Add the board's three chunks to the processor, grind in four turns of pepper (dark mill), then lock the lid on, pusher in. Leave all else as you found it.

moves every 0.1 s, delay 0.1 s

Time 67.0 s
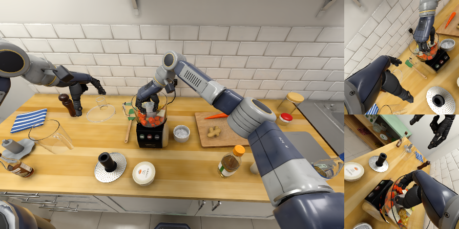C546 R477611359500600500401500488027t515526624i523568626m507568625r490540566l479539560e557574312 L432583341500600500471500404096t515512623i523394624m506394625r490460566l479461560e382576267 E502546

hold
hold
hold
hold
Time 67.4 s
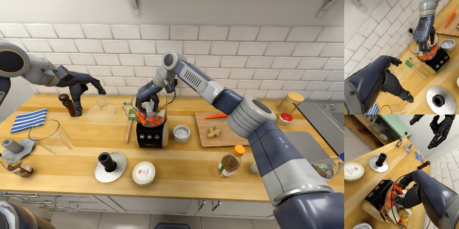C546 R477611359500600500401500488027t515526624i523568626m507568625r490540566l479539560e557574312 L432583341500600500471500404096t515512623i523394624m506394625r490460566l479461560e382576267 E502546

hold
hold
hold
hold
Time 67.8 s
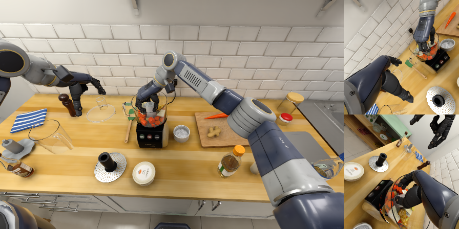C546 R477611359500600500401500488027t515526624i523568626m507568625r490540566l479539560e557574312 L432583341500600500471500404096t515512623i523394624m506394625r490460566l479461560e382576267 E502546

hold
hold
hold
hold
hold
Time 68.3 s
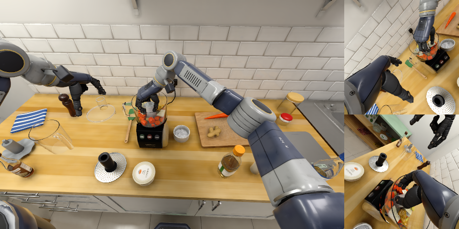C546 R477611359500600500401500488027t515526624i523568626m507568625r490540566l479539560e557574312 L432583341500600500471500404096t515512623i523394624m506394625r490460566l479461560e382576267 E502546

hold
hold
hold
hold
hold
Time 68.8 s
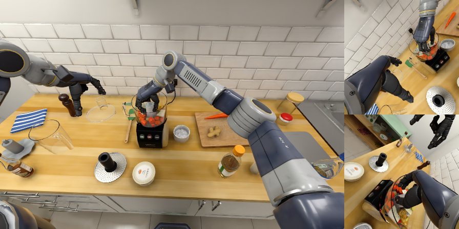C546 R477611359500600500401500488027t515526624i523568626m507568625r490540566l479539560e557574312 L432583341500600500471500404096t515512623i523394624m506394625r490460566l479461560e382576267 E502546

hold
hold
hold
hold
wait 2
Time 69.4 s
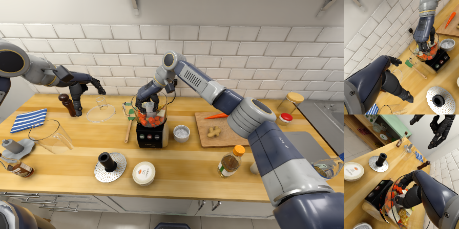C546 R477611359500600500401500488027t515526624i523568626m507568625r490540566l479539560e557574312 L432583341500600500471500404096t515512623i523394624m506394625r490460566l479461560e382576267 E502546

hold
hold
hold
hold
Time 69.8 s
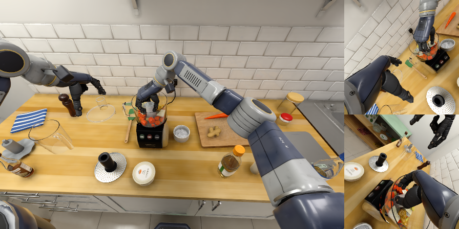C546 R477611359500600500401500488027t515526624i523568626m507568625r490540566l479539560e557574312 L432583341500600500471500404096t515512623i523394624m506394625r490460566l479461560e382576267 E502546

hold
hold
hold
hold
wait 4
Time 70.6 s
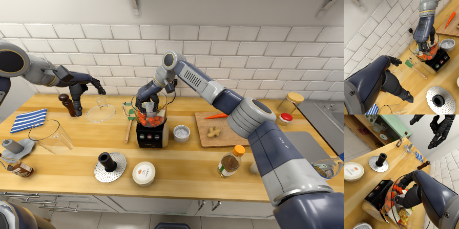C546 R477611359500600500401500488027t515526624i523568626m507568625r490540566l479539560e557574312 L432583341500600500471500404096t515512623i523394624m506394625r490460566l479461560e382576267 E502546

hold
hold
hold
hold
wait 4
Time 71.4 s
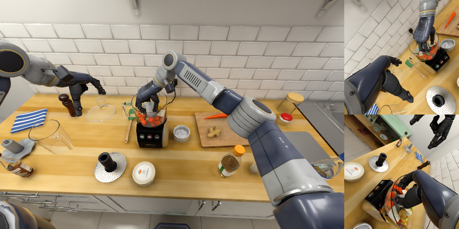C546 R477611359500600500401500488027t515526624i523568626m507568625r490540566l479539560e557574312 L432583341500600500471500404096t515512623i523394624m506394625r490460566l479461560e382576267 E502546

hold
hold
R501488499
R502475499
R504464498499501501500
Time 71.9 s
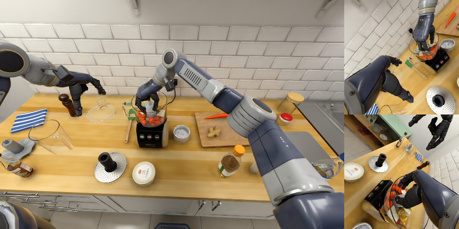C546 R477607359500600500401500488027t515526624i523568626m507568625r490540566l479539560e557573312 L432583341500600500471500404096t515512623i523394624m506394625r490460566l479461560e382576267 E502546

R508460496498505502500
R523469492496515506500e536497498
R539482488493525510500
R548491485491529513500
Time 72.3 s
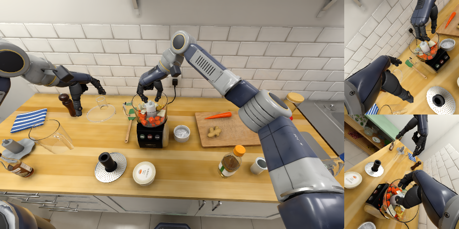C546 R482590359494600496400494504027t515526624i523568626m507568625r490540566l479539560e562565315 L430580343500600500471500404096t515512623i523394624m506394625r490460566l479461560e380572270 E502546

R548494485490530513500
R546495484490531513500e558524469
R544495483490531513500e554522463
R544495483490530513500e547522459
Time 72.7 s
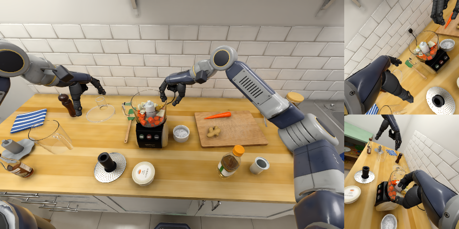C546 R500587353471595491416479550027t515526624i523568626m507568625r490540566l479539560e589576304 L430579343500600500471500404096t515512623i523394624m506394625r490460566l479461560e379572269 E502546

R544495483490530513500e540521457
R545496483490531513500e535520454
R545496483490531512500e530517453
R545496483490530512500
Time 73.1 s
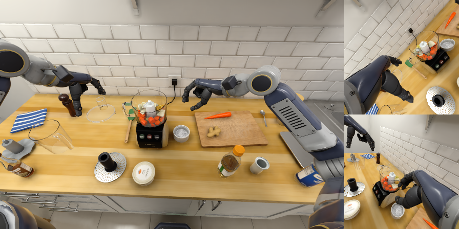C546 R519585346449586497453475585027t515526624i523568626m507568625r490540566l479539560e609586285 L430580343500600500471500404096t515512623i523394624m506394625r490460566l479461560e379572270 E502546

R544496483490530513500
R544496483490530513500
R543496483490530512500e510511458
R541496483490529511500e508507463
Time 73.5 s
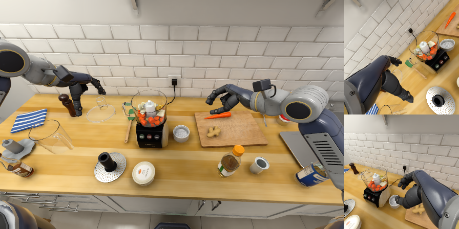C546 R540586338435575512500484599027t515526624i523568626m507568625r490540566l479539560e619597262 L432583341500600500471500404096t515512623i523394624m506394625r490460566l479461560e381576268 E502546

R538496485491527511500e504505469
R530497488493521509500
R521499491495514506500
R510499496497507502500
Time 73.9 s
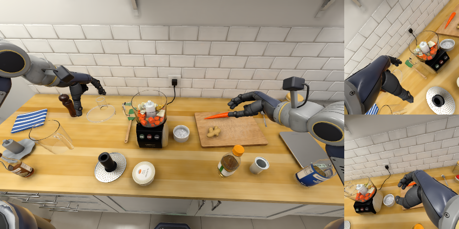C546 R556585332432567530539499592027t515526624i523568626m507568625r490540566l479539560e620601246 L432583341500600500471500404096t515512623i523394624m506394625r490460566l479461560e381576268 E502546

R503499499
R500500499
R500500499500500500500
hold
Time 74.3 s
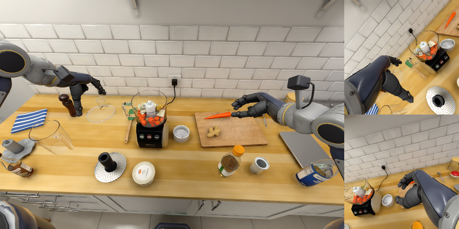C546 R556585332432567530541500591027t515526624i523568626m507568625r490540566l479539560e621601246 L432583341500600500471500404096t515512623i523394624m506394625r490460566l479461560e381576268 E502546

hold
hold
hold
hold
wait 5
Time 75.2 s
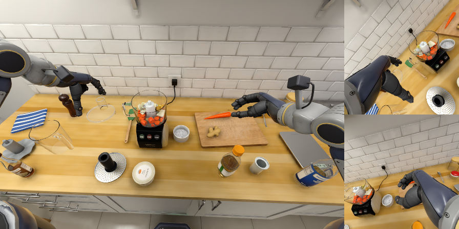C546 R556585332432567530541500591027t515526624i523568626m507568625r490540566l479539560e621601246 L432583341500600500471500404096t515512623i523394624m506394625r490460566l479461560e381576268 E502546

hold
B500506500
B501517500
B501531500
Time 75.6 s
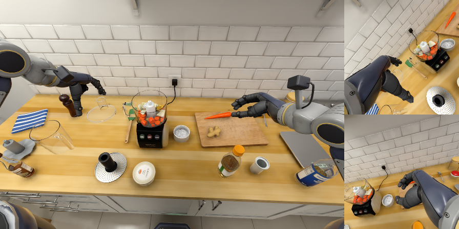C546 R555585332432566530541500591027t515526624i523568626m507568625r490540566l479539560e618601246 L431583341499600500471500404096t515512623i523394624m506394625r490460566l479461560e378576268 E502546

B501542500
B502551500
B502555500
B502555500
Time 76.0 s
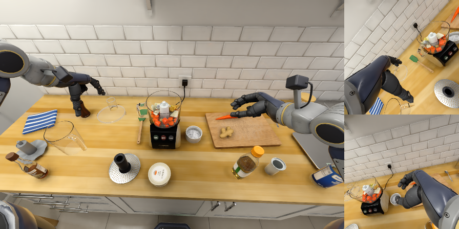C547 R544582331432567531541500591027t515526624i523568626m507568625r490540566l479539560e609598244 L420581341500600500470500405096t515512623i523394624m506394625r490460566l479461560e370574267 E502546

B502550500
B502543500
B501532500
B500519500
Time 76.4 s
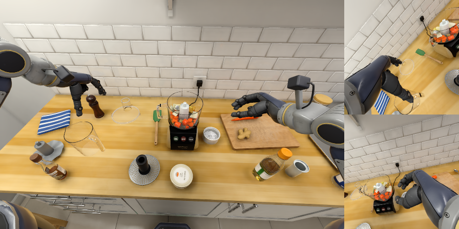C546 R552581335433567531541500591027t515526624i523568626m507568625r490540566l479539560e618598247 L428580345500600500470500405096t515512623i523394624m506394625r490460566l479461560e379573272 E502546

hold
hold
hold
hold
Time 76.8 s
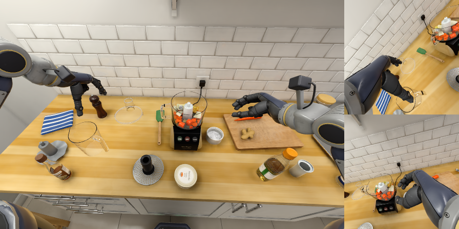C546 R560583333432567531541500591027t515526624i523568626m507568625r490540566l479539560e623600246 L435582342500600500470500405096t515512623i523394624m506394625r490460566l479461560e384574270 E502546

hold
hold
hold
hold
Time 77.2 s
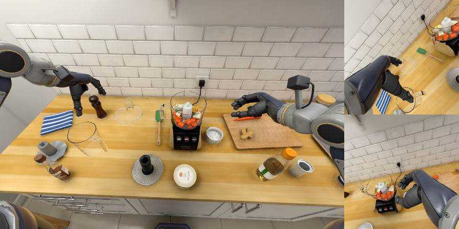C546 R558583333432567530541500591027t515526624i523568626m507568625r490540566l479539560e622599246 L433582342500600500470500404096t515512623i523394624m506394625r490460566l479461560e383575269 E502546

R502500498
hold
hold
hold
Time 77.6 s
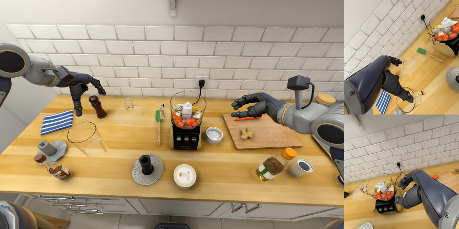C546 R549582331432567531541500591027t515526624i523568626m507568625r490540566l479539560e613598244 L425581341500600500470500404096t515512623i523394624m506394625r490460566l479461560e374574268 E502546

hold
R500499499
hold
hold
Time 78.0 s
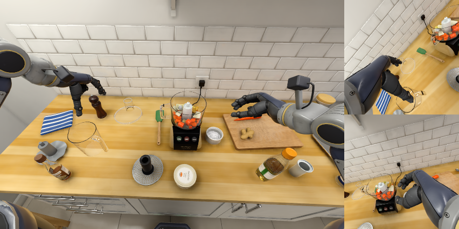C546 R558583333432567531541500591027t515526624i523568626m507568625r490540566l479539560e622599246 L434582342500600500470500404096t515512623i523394624m506394625r490460566l479461560e383575269 E502546

hold
hold
hold
hold
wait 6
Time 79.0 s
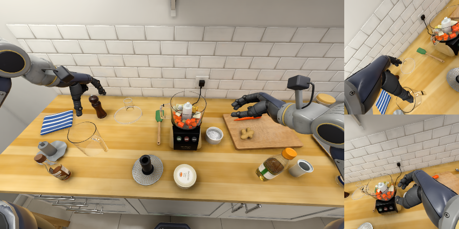C546 R558583333432567531541500591027t515526624i523568626m507568625r490540566l479539560e622599246 L434582342500600500470500404096t515512623i523394624m506394625r490460566l479461560e383575269 E502546

hold
hold
hold
hold
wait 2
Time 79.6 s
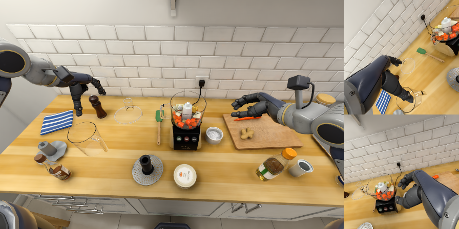C546 R558583333432567531541500591027t515526624i523568626m507568625r490540566l479539560e622599246 L434582342500600500470500404096t515512623i523394624m506394625r490460566l479461560e383575269 E502546

hold
hold
hold
hold
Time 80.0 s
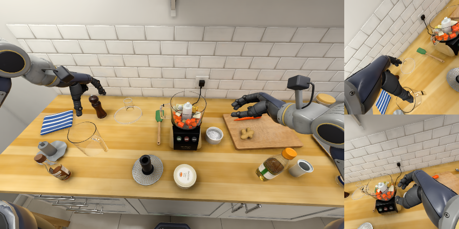C546 R558583333432567531541500591027t515526624i523568626m507568625r490540566l479539560e622599246 L434582342500600500470500404096t515512623i523394624m506394625r490460566l479461560e383575269 E502546

hold
hold
hold
hold
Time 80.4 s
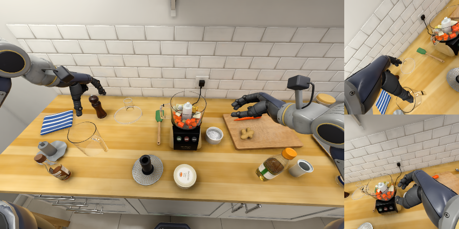C546 R558583333432567531541500591027t515526624i523568626m507568625r490540566l479539560e622599246 L434582342500600500470500404096t515512623i523394624m506394625r490460566l479461560e383575269 E502546

hold
hold
hold
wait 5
L493503508501497500500t500497501i500506501m500503500
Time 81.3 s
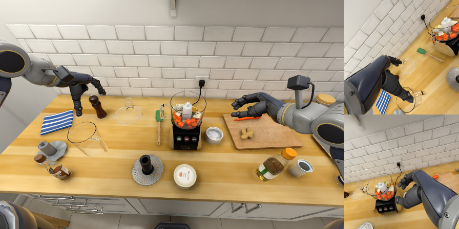C546 R558583333432567531541500591027t515526624i523568626m507568625r490540566l479539560e622599246 L434582342500600500470500404096t515512623i523394624m506394625r490460566l479461560e383575269 E502546

L486508519502494500500t500489501i500515501m500512500
L478513531504490499500t500488501m500512500
L472517540505487499500t500489500i501504500m500511500
L468520545506485500500t500496500i501502500m500505500e505508508
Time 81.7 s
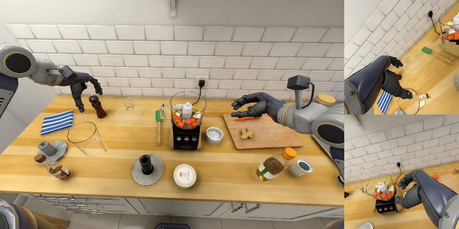C546 R549582331432567531541500591027t515526624i523568626m507568625r490540566l479539560e613598245 L419584349500600503479503402081t515502625i523408625m506404625r490460566l479461560e375576269 E502546

L467520547506484500500t500497500i500503500m500502500e506506510
L466520547506484500500t500490501i499507500m500504500r500500498l500500498e508506514
L466520548507485501500t500497500i499500500m500502500r500500499l500500499e510506517
L467520548507485501500t500501500i500498500m501500500r500500501e512505520
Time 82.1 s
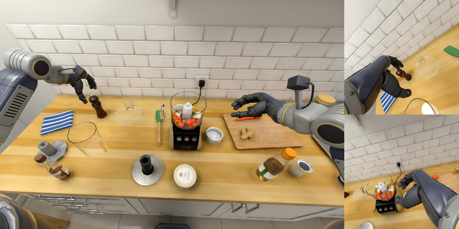C546 R558584333432567531541500591027t515526624i523568626m507568625r490540566l479539560e622600246 L414594372500599510502510401069t515495625i523412625m506410625r490460566l479461559e387580275 E502546

L467519548507484501500m500499500r500500501l500500501
L469519546507484502500m500499500
L472518542506486502500
L478513532505489501500
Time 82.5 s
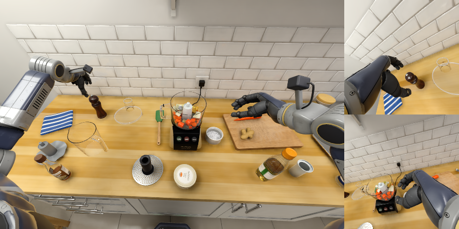C546 R558583333432567531541500591027t515526624i523568626m507568625r490540566l479539560e622599246 L399603393495598518524519405070t515496625i523410625m506410625r490460566l478461559e393581285 E502546

L484507522504492501500
L492503511
hold
hold
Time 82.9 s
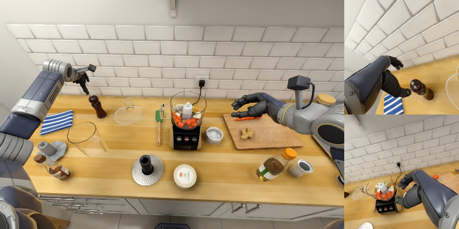C546 R558583333432567531541500591027t515526624i523568626m507568625r490540566l479539560e622599246 L392608404492597522535523409071t515496625i523410625m506410625r490460566l478461560e398581291 E502546

hold
L500499499
hold
hold
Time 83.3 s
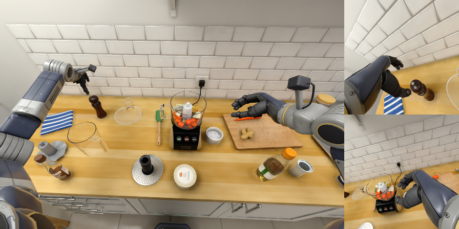C546 R558583333432567531541500591027t515526624i523568626m507568625r490540566l479539560e622600246 L392608404491597522535524409071t515496625i523410625m506410625r490460566l478461560e398581292 E502546

L499498499
L499498499
hold
hold
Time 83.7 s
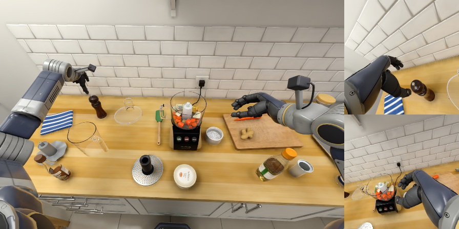C546 R558583333432567531541500591027t515526624i523568626m507568625r490540566l479539560e622600246 L392608404491597522535524409071t515496625i523410625m506410625r490460566l478461560e398581292 E502546

hold
hold
hold
hold
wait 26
